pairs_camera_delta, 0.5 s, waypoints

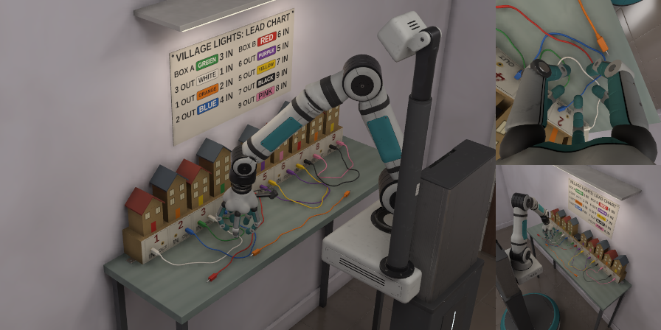R -29 183 2240, -7 78 62, -70 40 -59, 51, tips 0 -33 147, 32 -10 147, 20 27 147, -20 27 147, -32 -10 147. Base. Camera 2229, 1 -86 -50

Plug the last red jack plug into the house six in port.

position x=-56 y=+90 z=-107 rotation rx=-2.5 ry=-2.4 rz=-11.1 grip=-1 thumb thumb_x=+0 thumb_y=+1 thumb_z=+0 index index_x=+0 index_y=-1 index_z=-1 middle middle_x=+0 middle_y=+0 middle_z=+0 ring ring_x=-1 ring_y=-1 ring_z=+0 little little_x=+0 little_y=+0 little_z=+0 | base forward=+0 left=+0 turn_left=+0.0
